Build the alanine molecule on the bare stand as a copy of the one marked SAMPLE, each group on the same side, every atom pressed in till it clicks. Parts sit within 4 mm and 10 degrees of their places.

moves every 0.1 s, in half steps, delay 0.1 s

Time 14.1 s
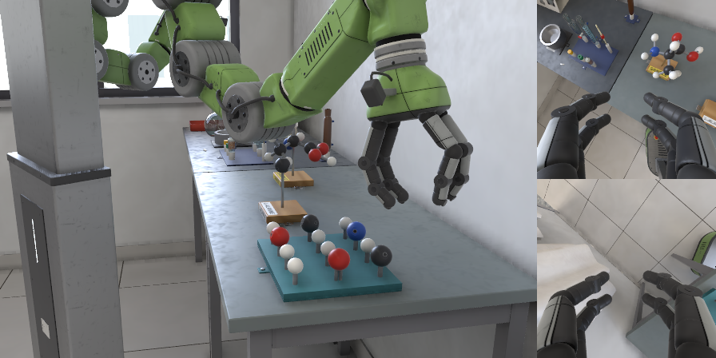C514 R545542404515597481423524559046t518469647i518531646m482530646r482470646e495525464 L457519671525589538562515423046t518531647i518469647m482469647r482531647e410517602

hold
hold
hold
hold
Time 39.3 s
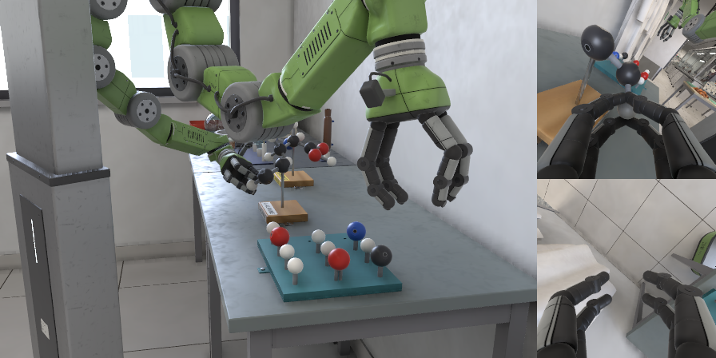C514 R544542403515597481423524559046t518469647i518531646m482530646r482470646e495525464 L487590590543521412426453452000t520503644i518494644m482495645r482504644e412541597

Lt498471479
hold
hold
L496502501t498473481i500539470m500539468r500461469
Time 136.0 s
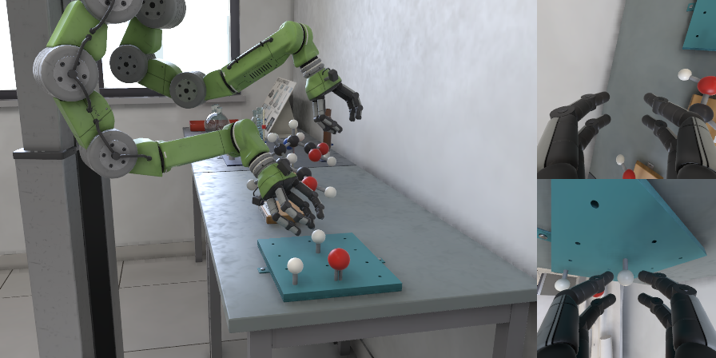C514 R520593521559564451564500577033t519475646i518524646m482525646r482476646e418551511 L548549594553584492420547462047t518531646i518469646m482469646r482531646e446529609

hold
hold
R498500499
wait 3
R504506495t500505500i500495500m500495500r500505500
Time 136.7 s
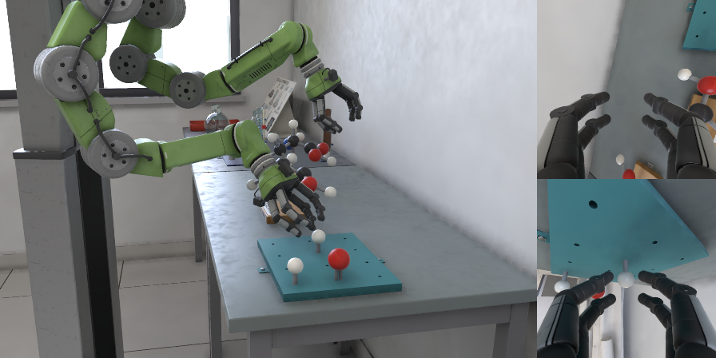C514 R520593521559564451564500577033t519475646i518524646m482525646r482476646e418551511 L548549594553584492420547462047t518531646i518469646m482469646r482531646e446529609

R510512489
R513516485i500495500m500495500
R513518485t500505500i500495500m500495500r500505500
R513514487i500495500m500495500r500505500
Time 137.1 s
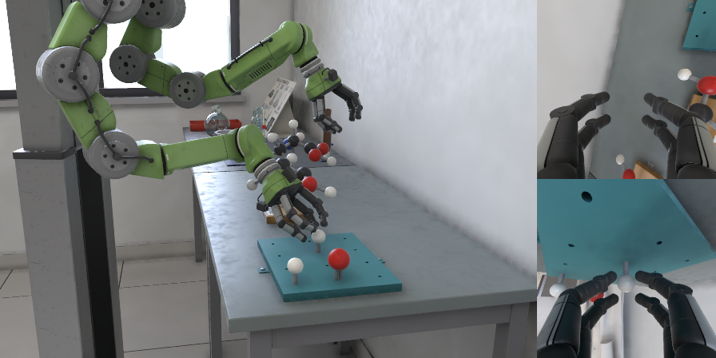C514 R523596518558564451565500576022t519481646i518519647m482519646r482481646e419552512 L548549594553584492420547462047t518531646i518469646m482469646r482531646e446529609

R509510492t500504500i500495500m500495500
Rt500504500i500495500m500495500r500505500
Rt500504500i500495500m500495500r500505500
R498498499t500504500i500495500m500495500r500505500
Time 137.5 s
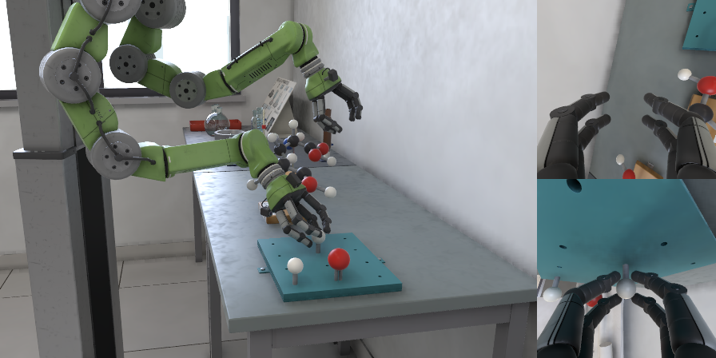C514 R524598517559564451564500576011t519486646i518513647m482513647r482487647e420552512 L548549594553584492420547462047t518531646i518469646m482469646r482531646e446529609

Rt500504500i500495500m500495500r500505500
Rt500504500i500495500m500495500r500501500
Rt500505500i500500499m500500499
Rt500512494i500482490m500481490r500520490
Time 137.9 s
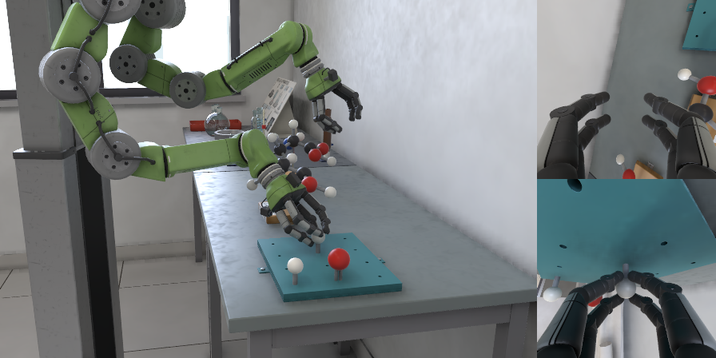C514 R524598517559564451564500577004t519490647i518510647m482510647r482488647e420552512 L548549594553584492420547462047t518531646i518469646m482469646r482531646e446529609

Rt500523486i500466477m500465477r500536477
Rt499522486i500466478m500466478r500534478
Rt499520488r500533479
Rm500471481
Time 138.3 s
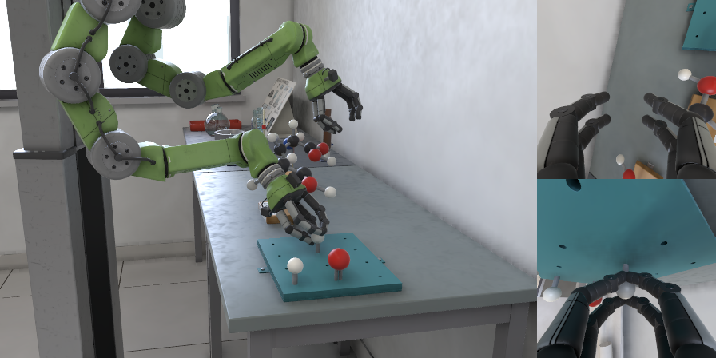C514 R525598517559564451564500577000t520495644i518505644m482504644r482493645e420552512 L548549594553584492420547462047t518531646i518469646m482469646r482531646e446529609

Ri500469480
R498488499
R497470501
R496454505503500503500
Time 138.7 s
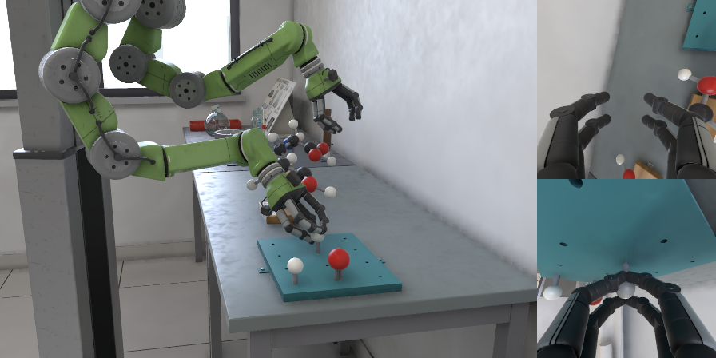C514 R525595517559564451564500577000t520495644i518505644m482504644r482493645e419552512 L548549594553584492420547462047t518531646i518469646m482469646r482531646e446529609

R494450511511498506500
R490460524525500513500t499521487i500467478m500469479r500534477
R484480543545500523500t499520488i500468479m500470480r500533478
R480498554561498533500t498522486i500465476m500467477r500536475
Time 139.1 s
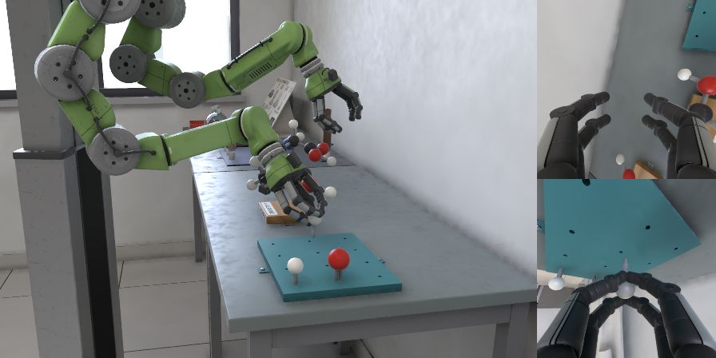C514 R522588523552578464564492576000t520495644i518505644m482503644r482493645e420549513 L548549594553584492420547462047t518531646i518469646m482469646r482531646e446529609

R480508554568498537500t498525483i500462471m500464472r500539470
R481512551570498538500t498528480i500459466m500461467r500542465
R484512547572498537500m500461468r500542466
R486514544572498537500
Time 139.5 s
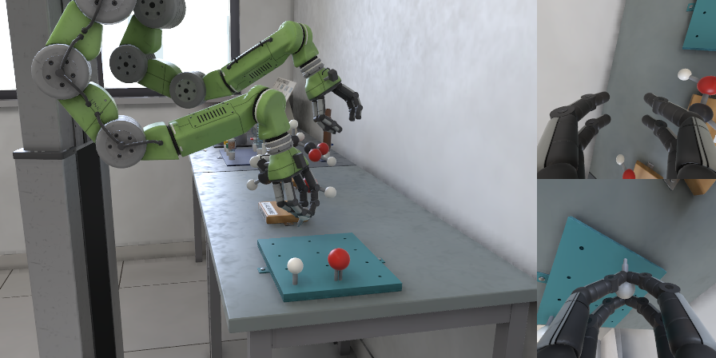C514 R518591535529595509568473568000t520496644i518505644m482503644r482493645e425546514 L548549594553584492420547462047t518531646i518469646m482469646r482531646e446529609

R484514541572498538500t499496503i500502502m500503503r500499502
R484516541572496538500t499499503i500499502m500501503r500502502
R484514543572498537500i500504502
R481516544572498537500t499504498i500493497m500493497r500509496
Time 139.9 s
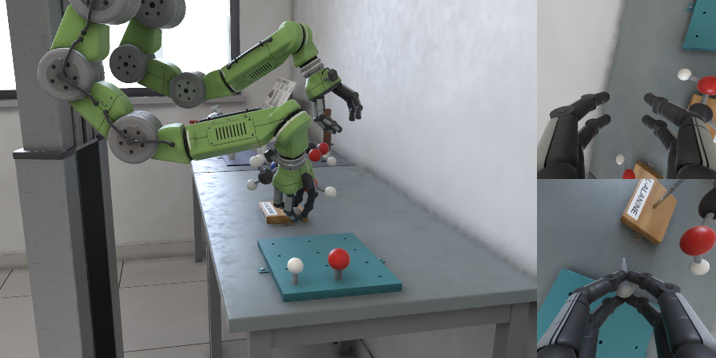C514 R514594546504583556576461552000t520494647i518508647m482505647r482491648e434544513 L548549594553584492420547462047t518531646i518469646m482469646r482531646e446529609

R481516546572498537500t498517490i500473484m500474484r500528483
R479514552570498536500t498527480i500459469m500460468r500542467
R475510557568498535500t498530477i500456462m500457462r500545461
R474504554559500532500t498530478i500456463m500458463r500545462
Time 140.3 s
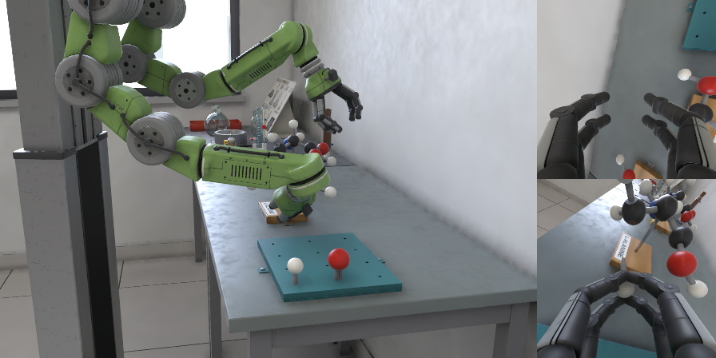C514 R509595557485543589585460533000t520497644i518506645m482502645r482493646e445545510 L548549594553584492420547462047t518531646i518469646m482469646r482531646e446529609

R476496547543500523500m500459464
R480492535525500513500
R486490523513500506500
R489492513
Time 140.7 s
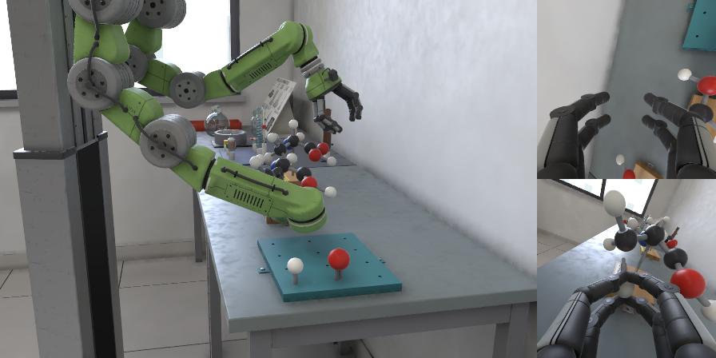C514 R505594565482521596590464525000t520497644i518506645m482502645r482493646e448546511 L548549594553584492420547462047t518531646i518469646m482469646r482531646e445529609

R493494508500500500500
R496496505
hold
hold
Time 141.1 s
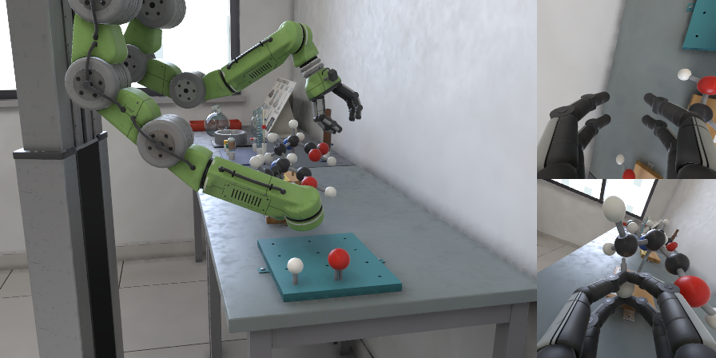C514 R505593567481521596590464525000t520497644i518506645m482502645r482493646e447546511 L548549594553584492420547462047t518531646i518469646m482469646r482531646e446529609

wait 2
Re494508500
R500496500499502502500
R501496503497504501500
R499496502497504501500
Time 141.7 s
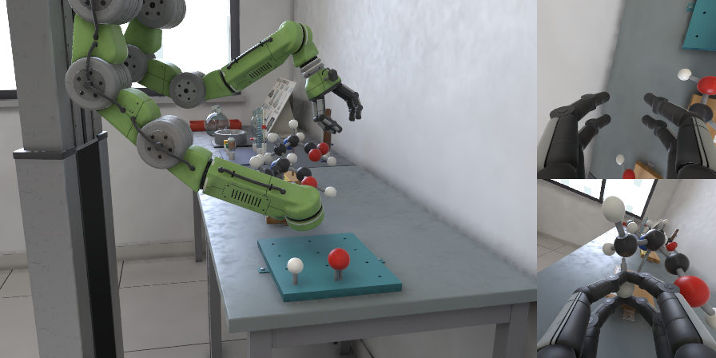C514 R505593567482521596590465524000t520497644i518506645m482502645r482493646e446546511 L548549594553584492420547462047t518531646i518469646m482469646r482531646e446529609

R497496503
R496494505
R496492507
R495492509
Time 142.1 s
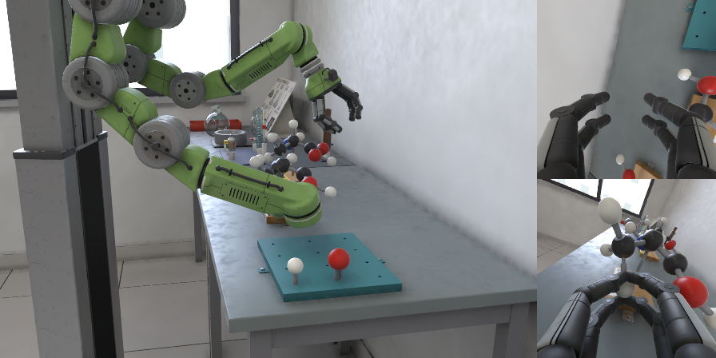C514 R505592568483522596591466524000t520497644i518506645m482502645r482493646e445546512 L548549594553584492420547462047t518531646i518469646m482469646r482531646e446529609

R493492508
R493492508
R493494508
R494494506
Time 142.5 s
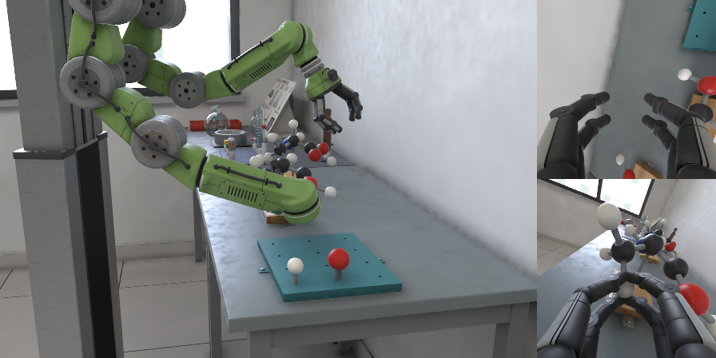C514 R504590569483522596591466524000t520497644i518506645m482502645r482493646e443546512 L548549594553584492420547462047t518531646i518469646m482469646r482531646e446529609

R494494504
R495492509
R492490510
R492490512
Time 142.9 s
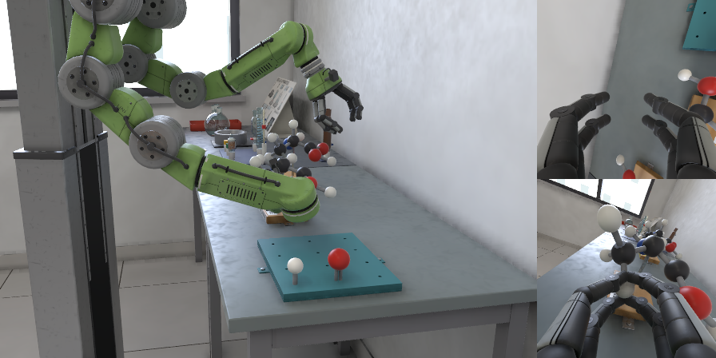C514 R504590570483523596591466524000t520497644i518506645m482502645r482493646e442546512 L548549594553584492420547462047t518531646i518469646m482469646r482531646e445529609

R491488516
R495498503500500500500
R497498503
hold
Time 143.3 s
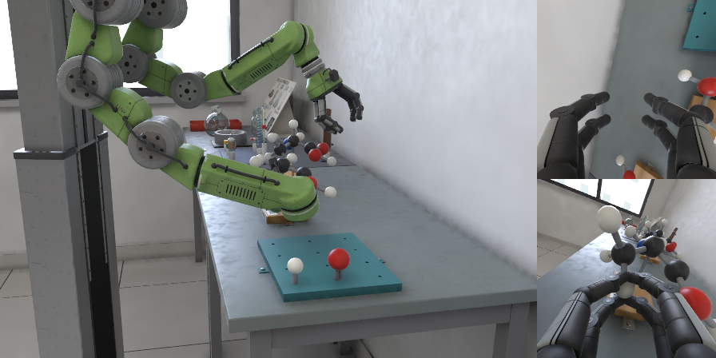C514 R504590570484523596591466524000t520497644i518506645m482502645r482493646e442546512 L548549594553584492420547462047t518531646i518469646m482469646r482531646e445529609

hold
hold
hold
R497500501502500501500
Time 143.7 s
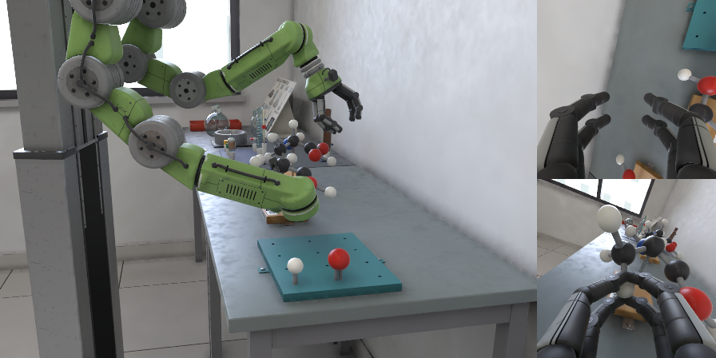C514 R503590570483523596591466524000t520497644i518506645m482502645r482493646e442546512 L548549594553584492420547462047t518531646i518469646m482469646r482531646e445529609

R501502498
hold
hold
hold
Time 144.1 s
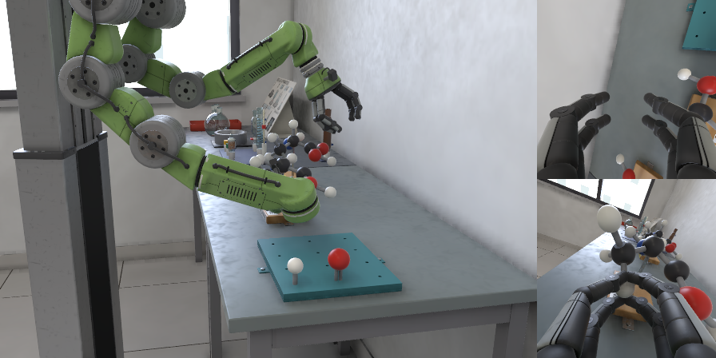C514 R504590570483522596591466524000t520497644i518506645m482502645r482493646e443546512 L548549594553584492420547462047t518531646i518469646m482469646r482531646e445529609

Rt498528480i500457465m500460466r500544464
Rt498517488i500469478m500472479r500532477
Rt499492499i500499496m500502497r500502495
Rt499475502i500522501m500526502r500479500
Rt499473503i500525502m500528503r500477501
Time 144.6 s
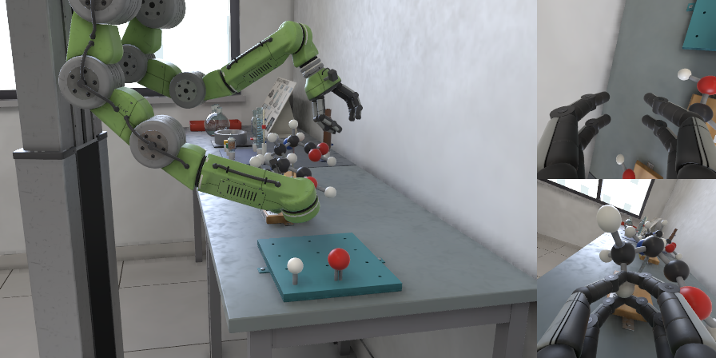C514 R504590570483522596591466523000t520494643i518506644m482504643r482491645e443546512 L548549594553584492420547462047t518531646i518469646m482469646r482531646e446529609

R497500495t499473503i500525503m500524503r500475502
R499494483t499489501i500512501r500488501
R502490467499502497500t499499500i500504500r500496500
R500486449498506493500r500501500
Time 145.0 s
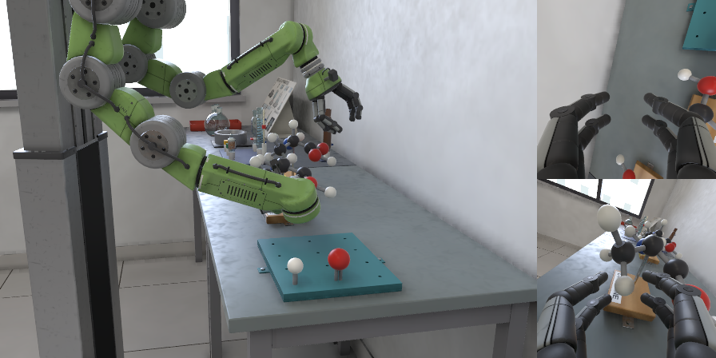C514 R504590567484522596591466523050t519466646i518532647m482530647r482468647e443546511 L548549594553584492420547462047t518531646i518469646m482469646r482531646e446529609

R497480434497512489500t500503500i500499500
R491472413490516480500
R486466396481518475500
R492468384473518474500
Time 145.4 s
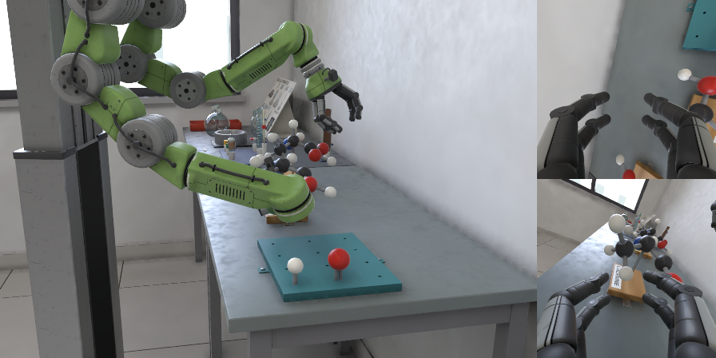C514 R504585551496529596589457517046t518469646i518531647m482531647r482469647e433544510 L548549594553584492420547462047t518531646i518469646m482469646r482531646e446529609

R505476377465518478500 L499500497
R520484376461516485500 L502506488503508499500
R528490377459516491500 L506512475505516497500
R531494375460516495500 L511520459510524495500
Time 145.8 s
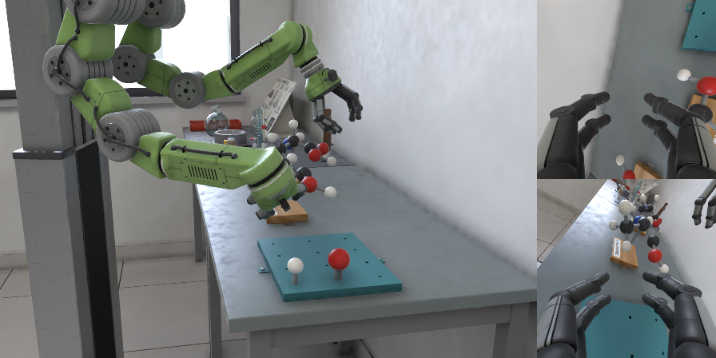C514 R506582525514551585584449517046t518469646i518531647m482531647r482469647e431542508 L548550592553584491419548466047t518531646i518469646m482469646r482531646e446530609

R525496373463518498500 L511524447513532494500
R515492372465518499500 L511532428516542490500
R505490371464520501500 L511540411519552487500
R490486372465520503500 L508546399522558484500
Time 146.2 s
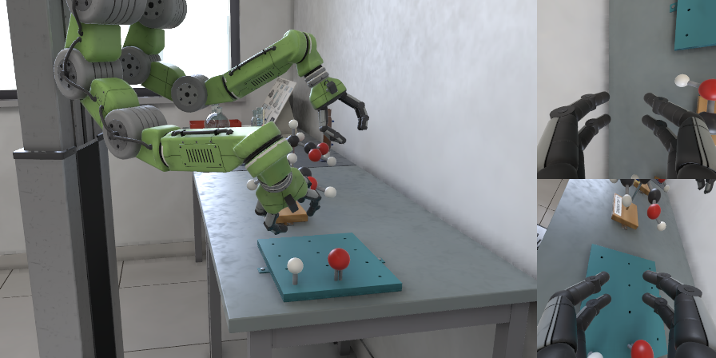C514 R511581498525571567586452519046t518469646i518531647m482531647r482469647e435539502 L552556579555583486416554493047t518531646i518469646m482469646r482531646e448533606

R476484376467522504500 L506548392525562483500
R464478381468522506500 L501548389525564481500
R452476385468522506500 L495546389524564478500
R437472391468522508500 L488544389525562477500
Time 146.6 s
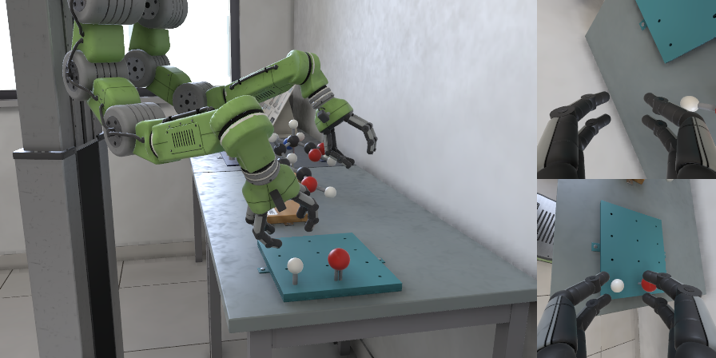C514 R506578471531584544590459515046t518469646i518531647m482531647r482469647e434537499 L553567555556579476431561540047t518531646i518469646m482469646r482531646e450537601

R426468400469524511500 L484544389525562475500
R417464407468524513500 L478544389526562473500
R410464415470524513500 L471542389524562472500
R406460422472524516500 L464540391525562470500
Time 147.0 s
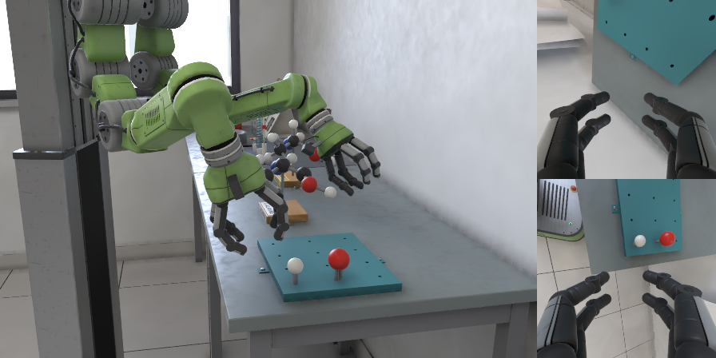C514 R492573451530592523594467509046t518469646i518531647m482531647r482469647e432535499 L550575534556576467463559572047t518531646i518469646m482469646r482531646e451540596

R401458429473524517500 L459538394525562470500
R398456433475524519500e485480506 L453538394523562468500
R398456433474526521500e489476503 L448536396522560465500
R402460428477528520500 L443534403522556465500
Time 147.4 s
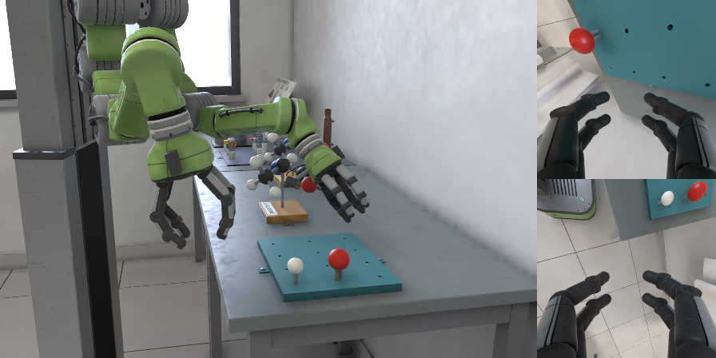C514 R469563433520598497598480495046t518469646i518531647m482531647r482469647e427531500 L541585508554570454518544588047t518531646i518469646m482469646r482531646e450542589

R408464421479528518500 L442530413521552469500
R426470412482526515500 L452522434514542475500
R443478412488524511500 L464516455508530482500
R459488425492520506500 L477508473504518487500
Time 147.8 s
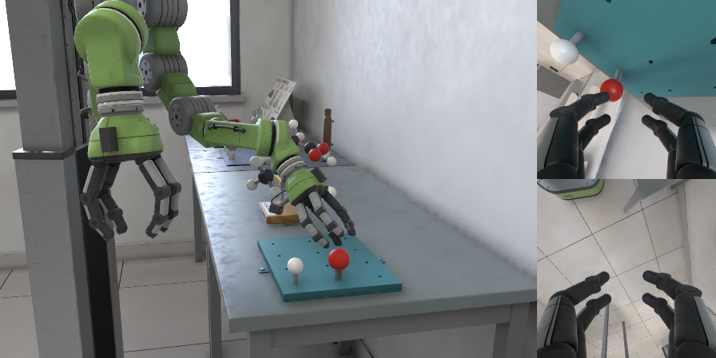C514 R451557415507598482597489478046t518469646i518531647m482531647r482469647e428529491 L530591491551566445554525580047t518531646i518469646m482469646r482531646e449544584

R471492442496516501500 L485504487503510492500
R478494457496512499500 L489502494501506496500
R485494470498508499500 L494500498501504498500
R492496485498504499500
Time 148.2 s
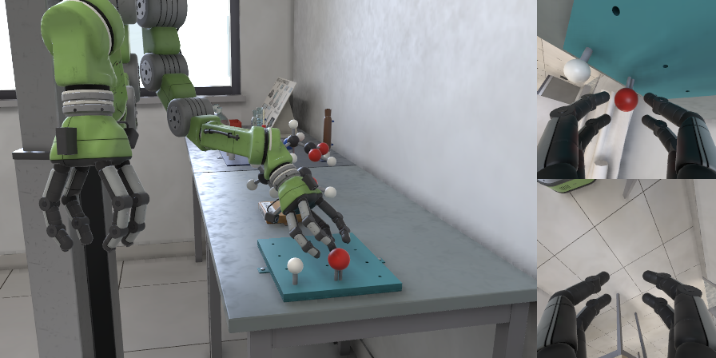C514 R446556403504598480594489468046t518469646i518531647m482531647r482469647e428528483 L528592487551564443561520577047t518531646i518469646m482469646r482531646e449544584

hold
R498498499 L497498501
hold
L500500500t500498500i500502500m500502500r500498500
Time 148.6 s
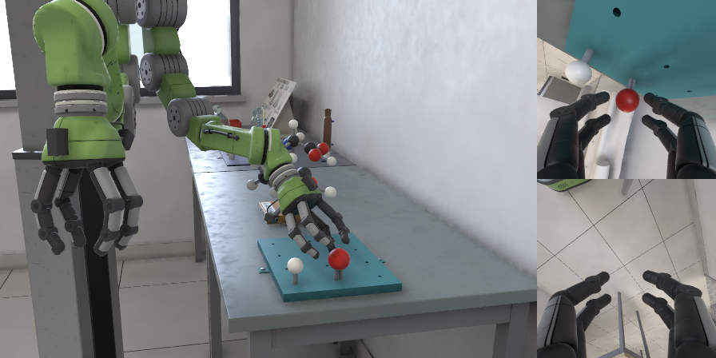C514 R445556401504598479594489467046t518469646i518531647m482531647r482469647e428528482 L528592487551564443561520576047t518531646i518469646m482469646r482531646e449544584

L503506497t500495500i500504500m500504500r500495500
L508512494i500504500m500504500
L512512489t500495500i500504500m500504500r500495500
L512514489t500496500i500504500m500504500r500495500
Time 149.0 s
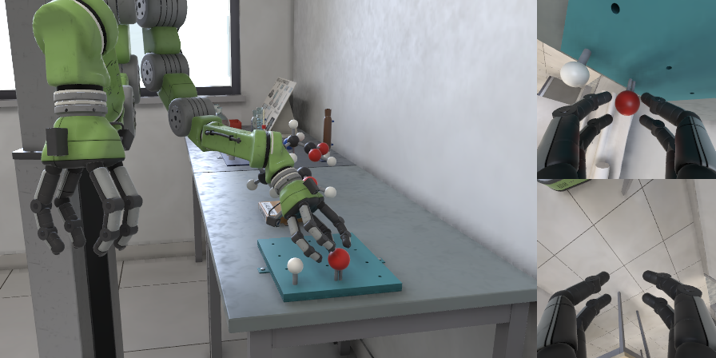C514 R445556401504598479594489467046t518469646i518531647m482531647r482469647e428528482 L529594485551564443561520576038t518526646i518473646m482473646r482527646e450543582

L509510490t500496500i500504500m500504500r500495500
L504508493t500496500i500504500m500504500r500495500
Lt500496500i500504500m500504500r500495500
Lt500496500i500504500m500504500r500496500
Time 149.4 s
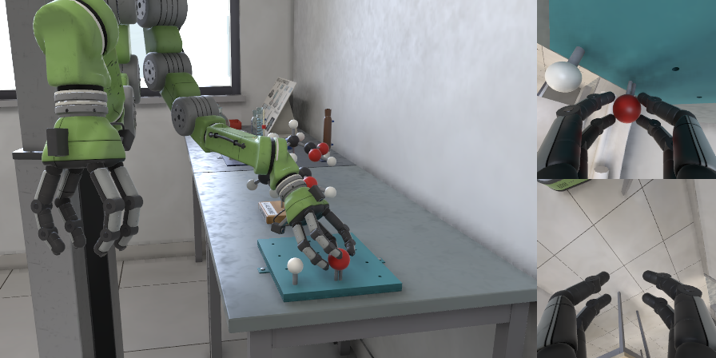C514 R445556401504598479594489467046t518469646i518531647m482531647r482469647e428528482 L531596483551564443561520576028t518521646i518477646m482478646r482521646e452543579

L499498504t500496500i500504500m500504500r500496500
Lt500496500i500504500m500504500r500495500
Lt500494498i500509497m500508497r500491497
Lt500481491i500528487m500528487r500473486
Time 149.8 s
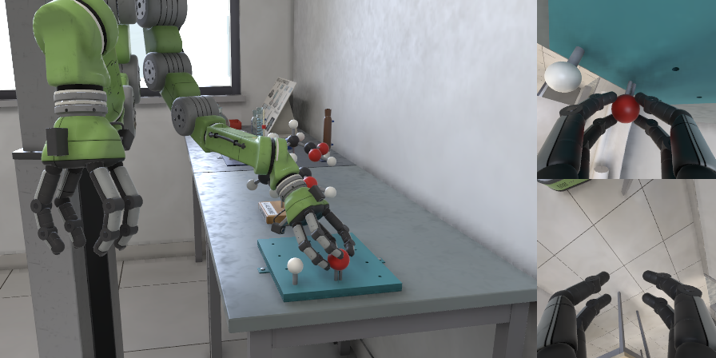C514 R445556401504598479594489467046t518469646i518531647m482531647r482469647e428528482 L531596484551564443561520576023t518518647i518479647m482480647r482518647e452543580

Lt500470483i500543474m500543474r500458473
Lt500467480i500546470m500545470r500456469
L497498501i500544470r500457470
Li500544471m500542472
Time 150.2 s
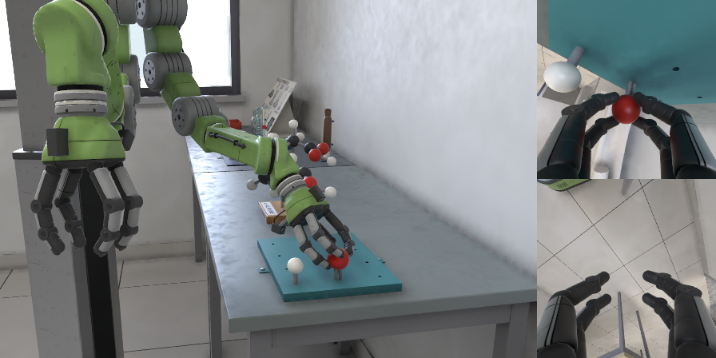C514 R445556401504598479594489467046t518469646i518531647m482531647r482469647e428528482 L531596483551564443561520576017t520515645i518483645m482484645r482515645e452543579

Lt499469482
L497498503
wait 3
L497494503
L497478503
L497460503
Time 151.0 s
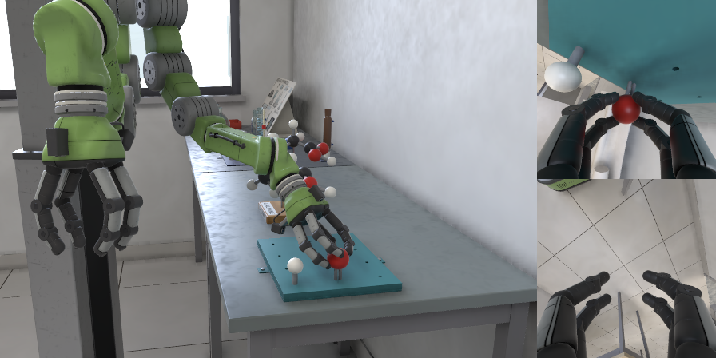C514 R445556401504598479594489467046t518469646i518531647m482531647r482469647e428528482 L531595484551564443561520576016t520515645i518483645m482484645r482515645e452543580

L498446506498500499500
L499436510494498498500
L505424531491494503500
L508416558488488511500
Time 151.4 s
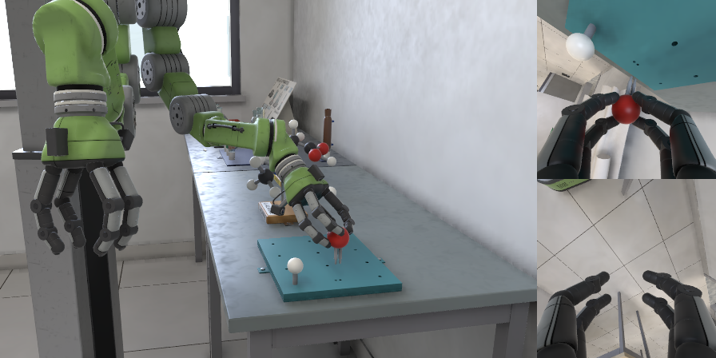C514 R445556401504598479594489467046t518469646i518531647m482531647r482469647e428528482 L531582486552562441560523577016t520515645i518483645m482484645r482515645e450542583

L514424585491484520500
L518438605497484528500
L521454616504484539500t497470482i501544470m501542471r501457470
L524466619510486547500i501544470m501542471r501457470
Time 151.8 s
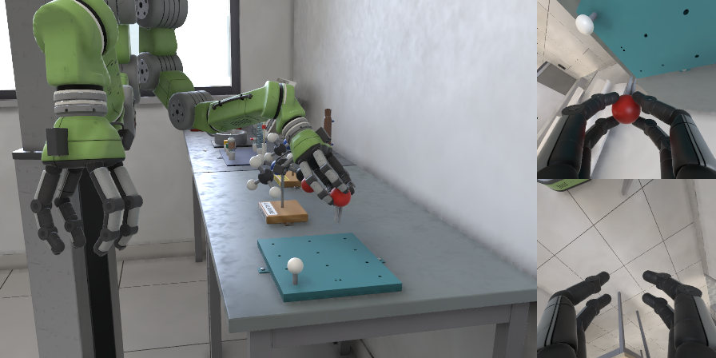C514 R445556401504598479594489467046t518469646i518531647m482531647r482469647e428528482 L535569507545570445544536582016t520515645i518483645m482484645r482515645e450539592

L525478622512488554500i501544470m501542471r501457471
L526488625513490561500t498470482i501544470m501542471r501458471
L526494626510492566500i501544470m501542471r501458471
L525498628503490568500i501544470m501542471r501458471
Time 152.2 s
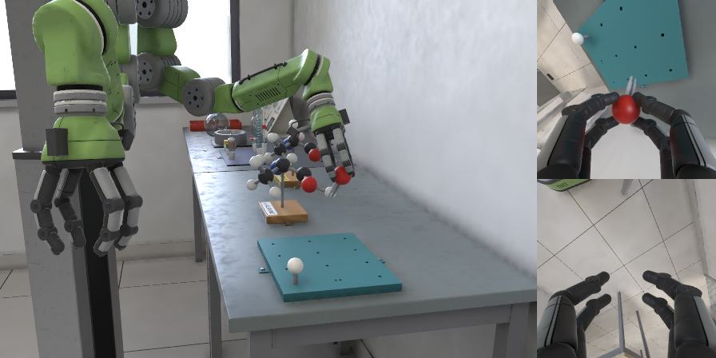C514 R445556401504598479594489467046t518469646i518531647m482531647r482469647e428528482 L539566533515587453521544587016t519515645i518483645m482484645r482515645e462529595

L522506630496484568500i501544470m501542471r501458471
L522512631489480566500i501544470m501542471r501458471
L519516633482474559500i501544470m501542471r501458471
L516520632477468551500i502544470m502542471r502458471
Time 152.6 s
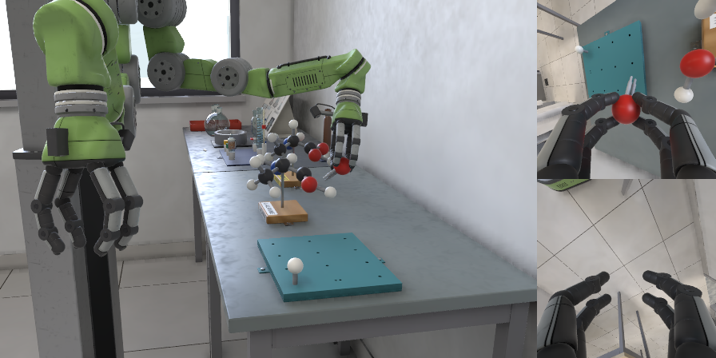C514 R445556401504598479594489467046t518469646i518531647m482531647r482469647e428528482 L543569559482582445486553584016t519515645i518483645m482484645r482515645e478518605

L512526628475464542500i502544470m502542471r502458471
L509530627475460538500i502544470m502542471r502458471
L503536623475456538500i502544470m502542471r502458471
L498544621475454538500i502544470m502542471r502458471
